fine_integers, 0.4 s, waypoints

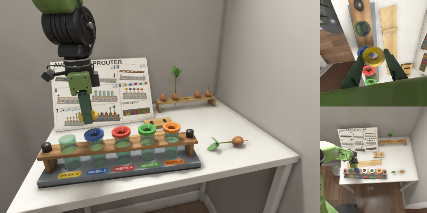R 600 126 162, 1 -1 -100, 72 70 0, 53. Base. Camera 261 -266 402, 83 40 -40, 43 -90 -1
60004,12568,16231,12175,28859,-70,5277,0,0,0

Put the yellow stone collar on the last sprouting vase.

54536,15819,13901,12196,28928,-72,4122,-15,7,-3
